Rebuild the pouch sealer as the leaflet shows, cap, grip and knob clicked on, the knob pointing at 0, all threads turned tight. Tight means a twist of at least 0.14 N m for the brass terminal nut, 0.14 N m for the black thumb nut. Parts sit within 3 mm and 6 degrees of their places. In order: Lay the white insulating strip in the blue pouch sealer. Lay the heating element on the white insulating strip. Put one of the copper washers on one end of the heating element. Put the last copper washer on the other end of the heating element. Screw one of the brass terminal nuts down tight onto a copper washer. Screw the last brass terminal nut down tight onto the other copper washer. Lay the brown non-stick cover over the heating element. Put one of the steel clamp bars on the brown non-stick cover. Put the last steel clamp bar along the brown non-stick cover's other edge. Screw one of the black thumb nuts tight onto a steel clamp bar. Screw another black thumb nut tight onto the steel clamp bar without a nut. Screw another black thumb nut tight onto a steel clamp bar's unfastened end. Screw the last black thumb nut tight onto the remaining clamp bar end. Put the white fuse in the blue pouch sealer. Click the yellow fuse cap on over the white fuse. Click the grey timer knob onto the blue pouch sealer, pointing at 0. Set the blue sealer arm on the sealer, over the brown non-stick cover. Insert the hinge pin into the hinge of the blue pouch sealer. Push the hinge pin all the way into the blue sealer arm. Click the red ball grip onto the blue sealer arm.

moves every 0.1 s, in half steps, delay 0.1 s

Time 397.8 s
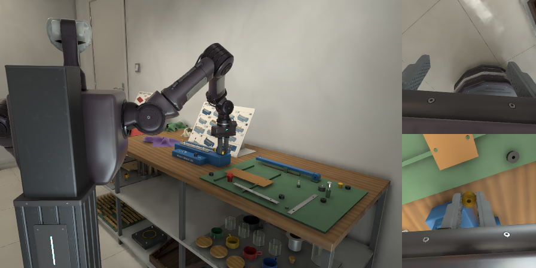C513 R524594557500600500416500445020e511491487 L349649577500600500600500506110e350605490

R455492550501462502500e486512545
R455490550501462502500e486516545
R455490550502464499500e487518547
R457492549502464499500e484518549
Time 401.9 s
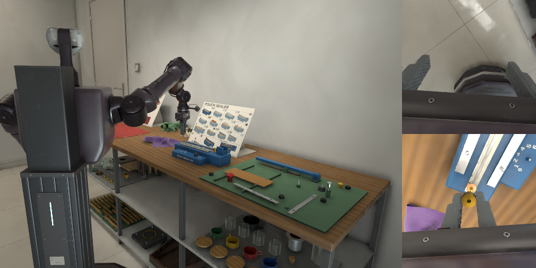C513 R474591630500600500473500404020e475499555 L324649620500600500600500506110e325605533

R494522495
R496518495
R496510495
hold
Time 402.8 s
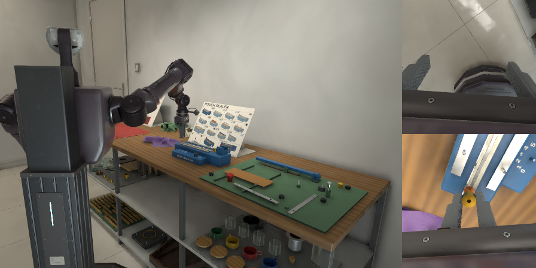C513 R473597629500600500474500403020e476501556 L324649620500600500600500506110e325605533

R500510497
R499510498
R499510498
R498510497
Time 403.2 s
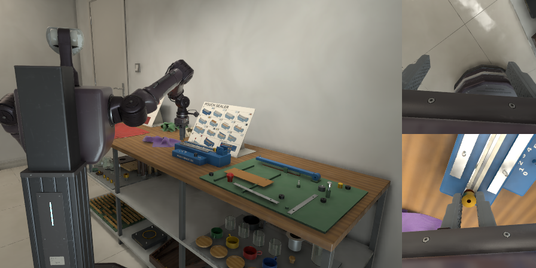C513 R473599629500600500474500403020e476502556 L324649620500600500600500506110e325605533

hold
hold
hold
R498502497500544500500
R498502497500588500500
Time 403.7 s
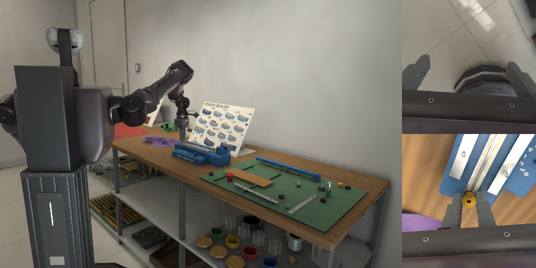C513 R473599629500600501470501405020e477503556 L324649620500600500600500506110e325605533

R498502497500602500500
R498502497500604500500e513530508
R498502497501606502500
R498502497501606502500
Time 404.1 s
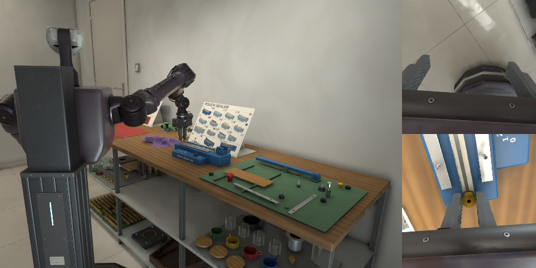C513 R473599629500600500408501462020e480508556 L324649620500600500600500506110e325605533

R498502497500606500500
R498502497500604500500e496508508
R498502497500604500500e493500508
R498502497500606500500e493500508
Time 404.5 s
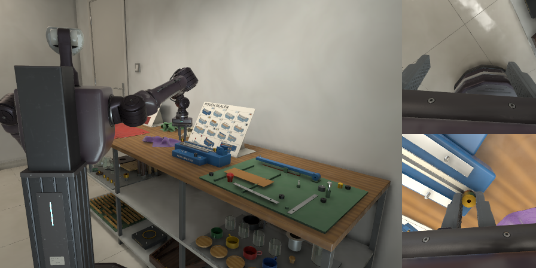C513 R473599629501600500408500538019e481509557 L324649620500600500600500506110e325605533

R498502497500606500500
R498502497500604500500e495504506
R498502497501604502500
R496502498500606500500e494500505
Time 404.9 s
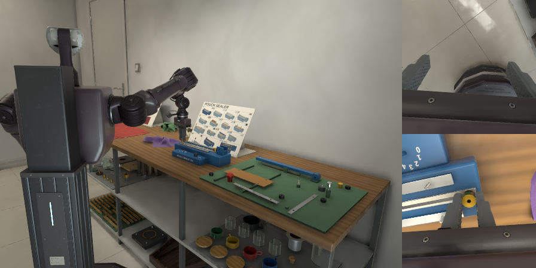C513 R473599629501600500462500593019e481510557 L323649620500600500600500506110e325605533

R496502498500606500500
R496502498501604502500e495502506
R496502498501604502500
R496502498500606500500e495504506
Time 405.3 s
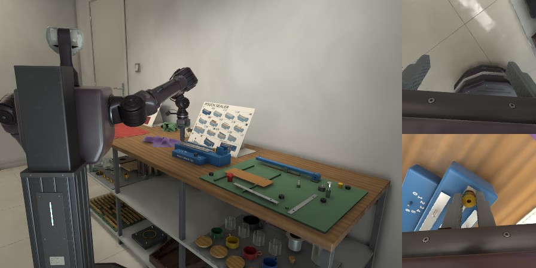C513 R473599629500600500530500595019e481510557 L324649620500600500600500506110e325605533

R496502498500606500500e495502506
R497502500501604502500e496502505
R497502500501604502500e493500508
R497502500500604500500
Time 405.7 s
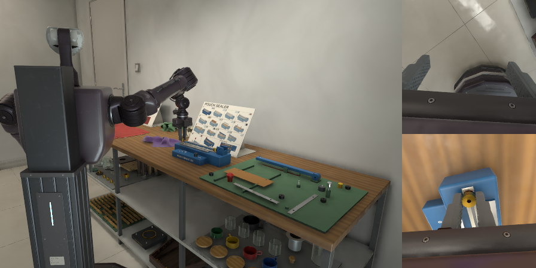C513 R473600629500600500589500545019e480509557 L324649620500600500600500506110e325605533

R497502500500604500500e496504505
R499502498503606500500
R499502498502606499500e498502504
R499502498500598500500
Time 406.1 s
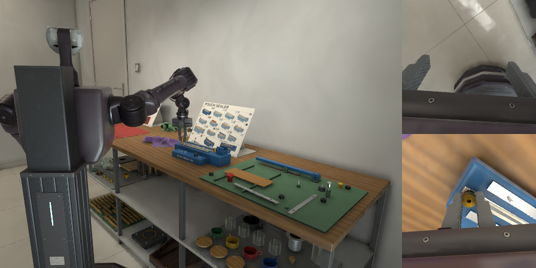C513 R473600629500600500595500468019e481510557 L323649620500600500600500506110e325605533

R499502498500560500500
R499500498500522500500
hold
hold
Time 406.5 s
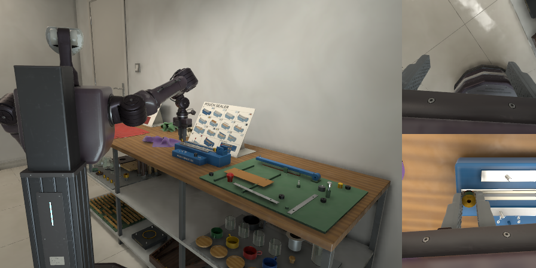C513 R473600629500600500577500436019e481510557 L323649620500600500600500506110e325605533

R499502498500500500510
R499502498500500500507
hold
hold
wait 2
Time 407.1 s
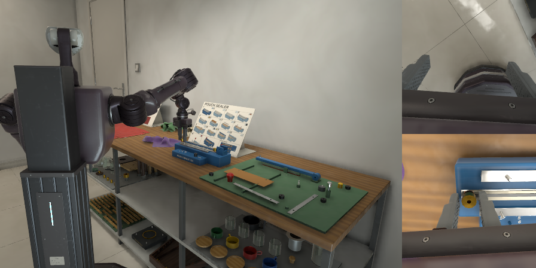C513 R473600629500600500577499436026e481510557 L324649620500600500600500506110e325605533

R498496497502492499500
R498496497502456499500
R498496497500418500500
R497498500500400500500
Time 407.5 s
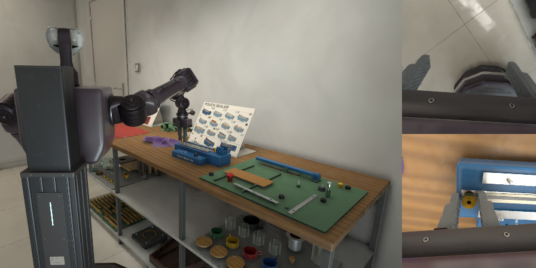C513 R473600629501600500589500455026e481509557 L324649620500600500600500506110e325605533

R497498500500398500500
R498498497500398500500
R498496497500398500500
R498496497499396498500
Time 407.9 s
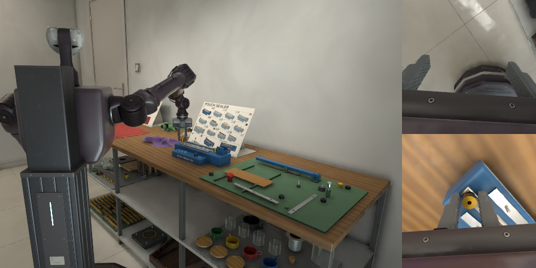C513 R473600629500600500595500531026e478504557 L324649620500600500600500506110e325605533

R498498497499396498500
R499498498500398500500e488494504
R499498498500398500500e498504504
R500498497500396500500e499506506
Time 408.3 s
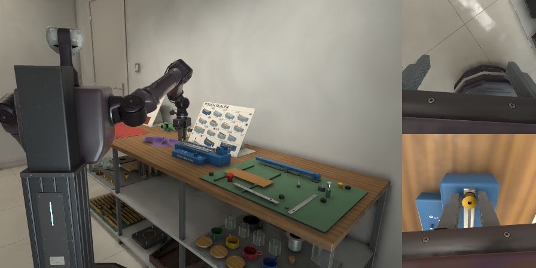C513 R473600629500600500545500589026e475502557 L323649620500600500600500506110e325605533

R499498496500396500500e496504505
R498498497500398500500e496504505
R498498497500398500500e496504505
R499498498502396499500e495502506
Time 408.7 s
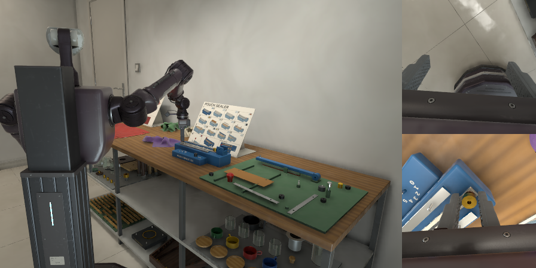C513 R473600629500600500469500595026e476502557 L323649620500600500600500506110e325605533

R499498498502396499500e495500506
R498496497500396500500e496504508
R499498496500398500500e498506507
R500498497500398500500e496504505
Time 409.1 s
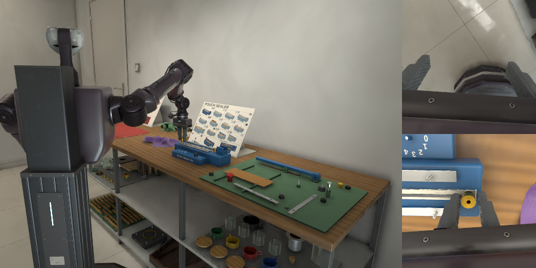C513 R473600629500600500411500545026e476502556 L324649620500600500600500506110e325605533

R499498498500396500500e495504506
R499498498499396498500e493502508
R498498497499396498500e495502506
R499498498500396500500e496502505
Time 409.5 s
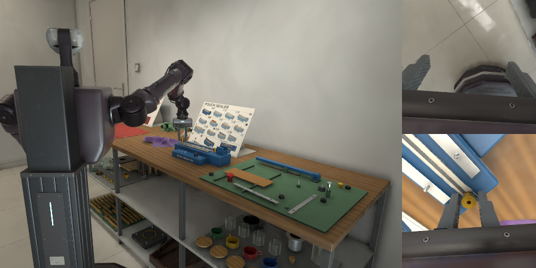C513 R473600629501600500409500459026e475502557 L324649620500600500600500506110e325605533

R499498498500398500500e498504504
R499498498500398500500e498506504
R498498497500396500500e494502505
R498498497500396500500e494500505
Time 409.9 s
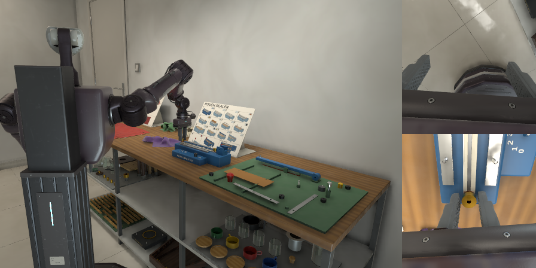C513 R473600629500600500464500407026e476502556 L324649620500600500600500506110e325605533

R499496498500404500500
R499496498500442500500
R499496498500480500500
hold
